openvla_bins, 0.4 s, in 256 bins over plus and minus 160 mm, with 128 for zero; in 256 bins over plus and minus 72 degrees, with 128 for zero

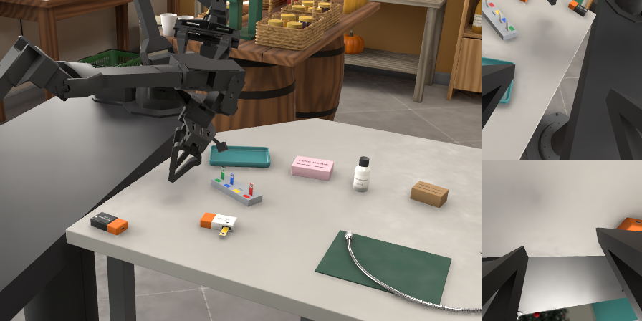R -123 17 1116, -52 81 28, 7 36 -93, 50. L -96 -217 1367, -21 81 -55, -98 -19 9, 66. Camera 553, 4 -91 -41

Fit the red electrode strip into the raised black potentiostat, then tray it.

125 136 129 127 128 130 193 128 128 128 128 128 128 255
